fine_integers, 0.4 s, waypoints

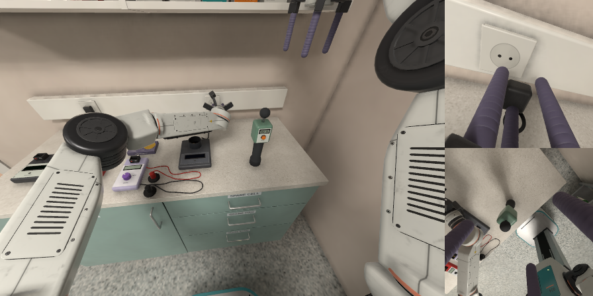R 638 -318 1330, 0 0 -100, 0 -100 0, 116. L 909 -75 1029, 97 -7 -25, 6 -87 49, 42. Camera 141 -11 1396, 75 -9 -65, -11 -99 0
63832,-31763,133027,-31409,14,26,11600,90855,-7520,102867,21685,5100,16532,4236

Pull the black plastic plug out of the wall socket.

63825,-31743,133031,-31402,12,39,11600,89120,-12580,98216,25775,4224,11032,3274
